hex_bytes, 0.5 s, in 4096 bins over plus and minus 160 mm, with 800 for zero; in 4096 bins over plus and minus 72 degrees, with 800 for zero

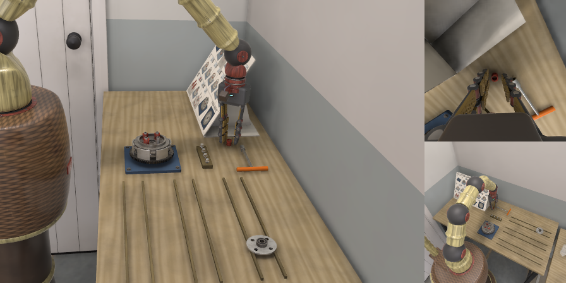R 98 693 1462, -1 100 0, 92 1 -39, 29. Base. Camera 1544, 3 44 90, 100 -6 0

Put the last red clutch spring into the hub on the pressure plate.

8027FF80E8027FD800E9E800800800
